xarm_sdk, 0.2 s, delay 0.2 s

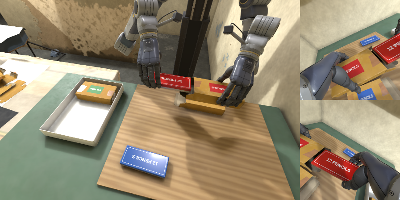R 488 -135 198, 1 24 -97, 100 9 4, 65, tips 15 7 125, 20 87 126, 4 87 126, -12 86 122, -28 83 109. L 483 96 174, -1 -29 -96, -100 1 0, 90, tips 17 9 124, 21 -96 125, 3 -96 126, -13 -95 122, -28 -103 103. Base. Camera 919 -87 547, -67 -12 -74, -20 98 3
right.set_servo_cartesian([487.8, -134.6, 198.5, 177.9, -13.9, 95.6])
right.set_gripper_position(577)
right.move_thumb(15.3, 6.5, 124.6)
right.move_index(20.4, 86.8, 125.6)
right.move_middle(4.5, 86.6, 125.5)
right.move_ring(-12.4, 85.7, 121.5)
right.move_little(-27.6, 83.3, 109.3)
left.set_servo_cartesian([482.8, 96.4, 173.7, 179.7, -17.0, -90.3])
left.set_gripper_position(800)
left.move_thumb(16.9, 9.5, 124.0)
left.move_index(21.4, -95.8, 125.4)
left.move_middle(3.4, -95.9, 125.6)
left.move_ring(-12.6, -95.2, 121.5)
left.move_little(-28.3, -103.3, 102.8)
base.move(0.0, 0.0, 0.0)

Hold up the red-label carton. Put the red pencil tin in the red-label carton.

right.set_servo_cartesian([487.0, -89.1, 186.3, 177.8, -13.9, 95.6])
right.set_gripper_position(448)
right.move_thumb(15.0, 24.5, 123.6)
right.move_index(21.0, 77.3, 125.5)
right.move_middle(4.9, 81.5, 125.3)
right.move_ring(-12.7, 82.6, 121.5)
right.move_little(-27.7, 84.1, 109.3)
left.set_servo_cartesian([482.8, 96.5, 173.7, 179.7, -17.1, -90.2])
left.set_gripper_position(662)
left.move_thumb(16.0, -5.3, 127.2)
left.move_index(21.7, -87.1, 126.4)
left.move_middle(3.0, -90.9, 125.6)
left.move_ring(-12.5, -91.4, 121.8)
left.move_little(-28.4, -103.3, 102.7)
